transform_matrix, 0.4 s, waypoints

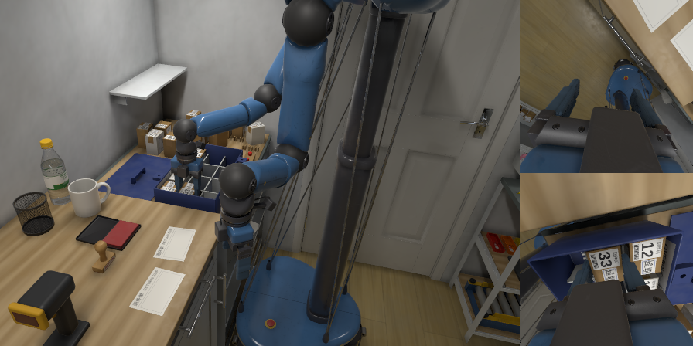R 420 160 913, 0 0 -100, 100 -1 0, 54. L 160 510 1000, 0 0 -100, 56 -83 0, 94. Base. Camera 11 1117 1639, 14 -83 -53, -98 -21 6
right matrix: 0.010 1.000 0.003 0.420 1.000 -0.010 -0.005 0.160 -0.005 0.003 -1.000 0.913; gripper: 0.054
left matrix: 0.826 0.564 -0.002 0.160 0.564 -0.826 -0.001 0.510 -0.003 0.000 -1.000 1.000; gripper: 0.094
base: 0.000 0.000 0.000

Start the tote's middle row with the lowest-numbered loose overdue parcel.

right matrix: 0.006 1.000 0.001 0.420 1.000 -0.006 -0.003 0.160 -0.003 0.001 -1.000 0.913; gripper: 0.069
